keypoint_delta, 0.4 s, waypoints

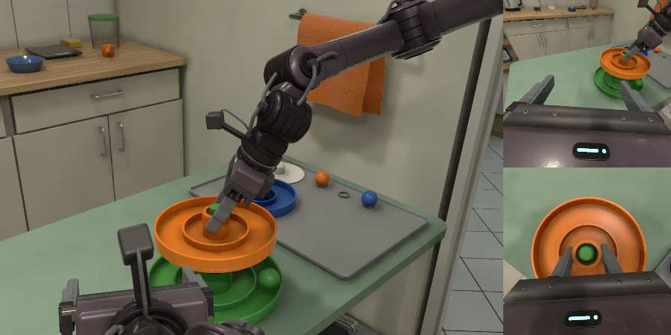R -44 428 736, -49 87 3, 6 0 100, 45. L -115 346 444, -30 29 91, 95 5 30, 110. Base. Camera 573, 2 42 91, 100 -4 0

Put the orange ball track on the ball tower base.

R501532500499500511498501488 L500500500500500500500500500 B500500500
